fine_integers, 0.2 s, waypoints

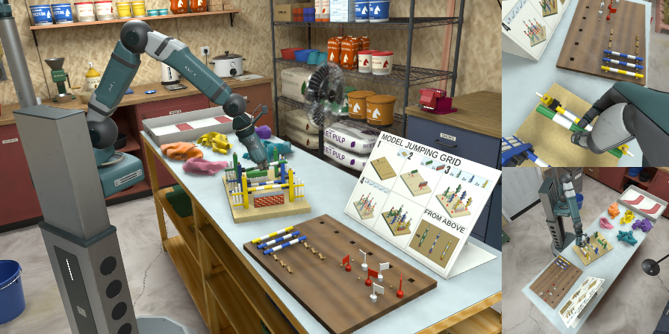R 366 -444 170, 61 15 -78, -55 -63 -55, 1, tips 15 36 125, 16 58 125, 7 44 67. Base. Camera -702 -1179 684, 74 55 -37, 57 -82 -7
36644,-44399,16985,-24148,10543,-7366,54,1509,3592,12452,1612,5848,12504,655,4443,6714,0,0,0

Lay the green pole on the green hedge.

41375,-39883,16915,-23440,10952,-7318,0,1578,4163,12281,1667,5448,12380,653,4380,6767,-1,0,-1
